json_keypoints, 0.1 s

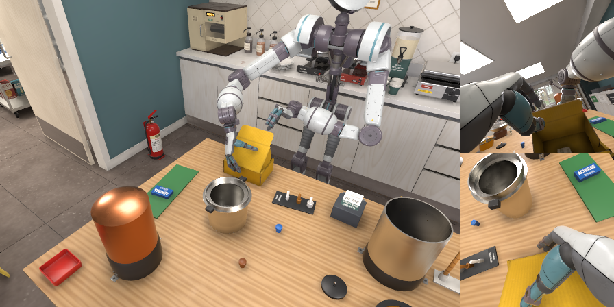R 748 -147 120, -35 67 -65, 72 -25 -64, 119, tips 22 -14 152, 30 128 154, 6 130 155. L 536 -137 231, 87 -13 -48, -50 -18 -85, 27, tips 21 -34 153, 30 -82 155, 6 -82 154. Base. Camera 1755 476 1000, -66 -48 -58, -58 81 0
{"right": {"points": [789.5, -227.5, 199.0, 697.5, -129.3, 165.3, 797.8, -164.6, 75.7], "thumb": [22.2, -13.7, 152.0], "index": [30.1, 127.9, 154.2], "middle": [5.5, 130.2, 154.5]}, "left": {"points": [432.1, -121.3, 288.9, 524.2, -141.2, 210.9, 547.8, -132.5, 250.8], "thumb": [21.1, -34.2, 153.4], "index": [29.6, -81.6, 154.5], "middle": [5.7, -82.1, 154.5]}, "base": [0.0, 0.0, 0.000]}

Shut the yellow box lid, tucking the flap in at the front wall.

{"right": {"points": [789.4, -227.0, 199.0, 697.6, -128.9, 164.8, 798.1, -164.3, 75.7], "thumb": [21.2, -12.6, 152.4], "index": [30.1, 129.7, 154.1], "middle": [5.6, 129.9, 154.4]}, "left": {"points": [441.9, -148.6, 306.4, 535.2, -160.9, 229.2, 556.1, -158.2, 265.2], "thumb": [21.1, -37.1, 152.9], "index": [29.5, -79.6, 154.0], "middle": [5.7, -80.6, 154.0]}, "base": [0.0, 0.1, 0.000]}
